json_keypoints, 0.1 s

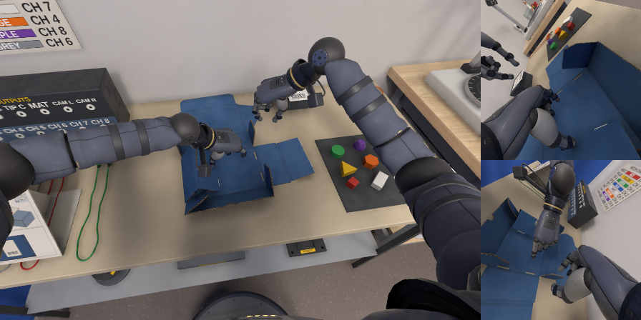R 588 -161 154, 12 -3 -99, 27 96 1, 15, tips 15 25 124, 15 66 125, 6 43 74, -10 40 66, -22 39 59. L 544 -39 41, 20 4 -98, -19 98 0, 54, tips 15 0 125, 15 -96 125, 6 -44 75, -10 -40 66, -22 -39 59. Camera 122 -12 617, 58 -9 -81, -15 -99 0
{"right": {"points": [573.5, -157.5, 273.5, 583.1, -177.5, 154.3, 592.3, -143.9, 154.5], "thumb": [15.1, 24.9, 124.1], "index": [15.2, 66.2, 125.0], "middle": [6.4, 43.2, 74.0], "ring": [-9.9, 40.0, 65.7], "little": [-21.6, 39.3, 59.0]}, "left": {"points": [520.1, -44.5, 158.3, 537.4, -2.8, 41.1, 551.3, -75.9, 40.8], "thumb": [14.6, -0.3, 124.6], "index": [14.8, -95.6, 125.1], "middle": [6.1, -43.7, 74.6], "ring": [-10.5, -39.9, 65.9], "little": [-21.6, -39.0, 59.2]}}

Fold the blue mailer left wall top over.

{"right": {"points": [596.1, -151.0, 263.0, 613.5, -170.2, 144.4, 618.0, -134.6, 144.7], "thumb": [14.7, 24.6, 124.3], "index": [14.4, 68.9, 125.0], "middle": [6.8, 43.3, 73.8], "ring": [-10.0, 40.0, 65.4], "little": [-20.6, 39.3, 60.0]}, "left": {"points": [520.2, -42.1, 133.5, 537.6, -0.1, 16.0, 552.0, -75.4, 16.2], "thumb": [15.5, 2.7, 124.5], "index": [14.7, -95.7, 125.1], "middle": [6.1, -43.7, 74.7], "ring": [-10.6, -39.8, 65.7], "little": [-21.5, -39.1, 59.8]}}
